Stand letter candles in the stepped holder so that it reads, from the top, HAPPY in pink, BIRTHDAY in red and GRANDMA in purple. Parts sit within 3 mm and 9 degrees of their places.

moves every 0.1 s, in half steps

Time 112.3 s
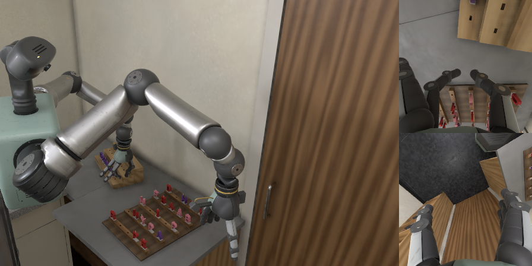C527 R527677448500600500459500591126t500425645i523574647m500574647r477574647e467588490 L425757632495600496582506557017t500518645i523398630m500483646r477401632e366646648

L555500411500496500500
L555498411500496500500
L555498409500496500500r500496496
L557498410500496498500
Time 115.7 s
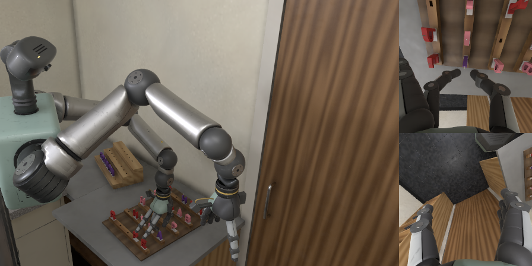C527 R527677447500600500459500591126t500425645i523574647m500574647r477574647e466588490 L476762551496600496572506569017t500518645i523398630m500483646r477400632e433661602

L492518499
L494520499
L496522501
L496518501e503504491
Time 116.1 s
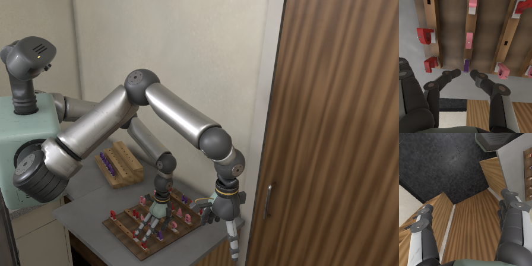C527 R527677447500600500459500591126t500425645i523574647m500574647r477574647e466588490 L476767551495600496571506570017t500518645i523398630m500483646r477400632e433664601

L498512500
L498508500
hold
hold
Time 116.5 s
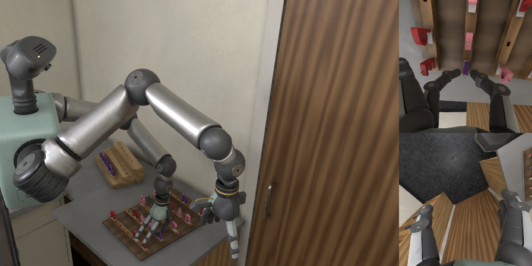C527 R527677447500600500459500591126t500425645i523574647m500574647r477574647e467588490 L476769551496600496572506570017t500518645i523398630m500483646r477400632e433664601

hold
Lt500496500m500503500r500497497
Lt500495500m500504500
Lt500495500m500504500
Lt500495500m500505500r500497497
Lt500495500m500505500
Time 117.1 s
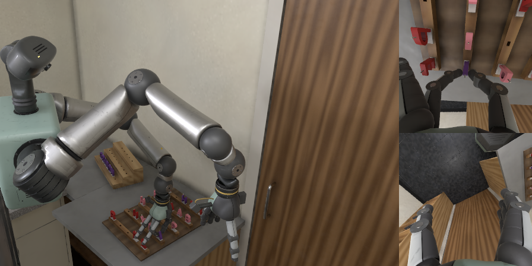C527 R527677447500600500459500591126t500425645i523574647m500574647r477574647e467588490 L476769551496600496572506570009t500514645i523398630m500487646r477401632e433664601

Lt500495500m500505500
Lt500497498m500504498r500497497
Lt500494497i500503502m500510495r500499499
Lt500491495i500506505m500515492r500503502
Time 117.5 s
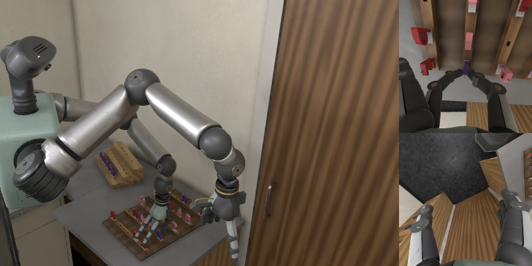C527 R527677447500600500459500591126t500425645i523574647m500574647r477574647e467588490 L476769551496600496572506570006t500512645i523398630m500488647r477402633e433664601

Li500509507m500514494r500505504
L496492501t500490496i500507505m500514494r500506504
L496480501i500504503r500504502
L498466502i500501501r500502501
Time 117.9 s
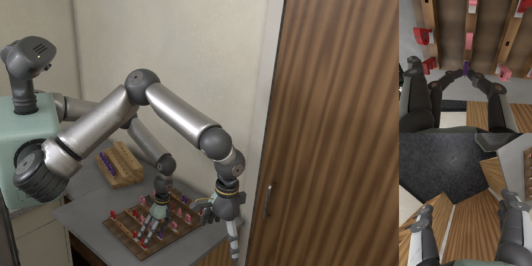C527 R527677447500600500459500591126t500425645i523574647m500574647r477574647e467588490 L476767551496600496572506570005t500512645i523412640m500489646r477411640e433663601

L496452503
L491442509
L485436523e496448529
L474442540500502500500e486442543
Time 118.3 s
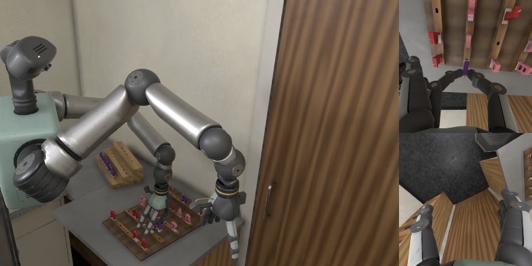C527 R527677447500600500459500591126t500425645i523574647m500574647r477574647e467588490 L474755553496600496572506570005t500511645i523411640m500489646r477415643e432655606

L459454561500504500500e467456560
L449474575500504500500e452476568
L442490586500506500500e444484569
L439500590500506502500
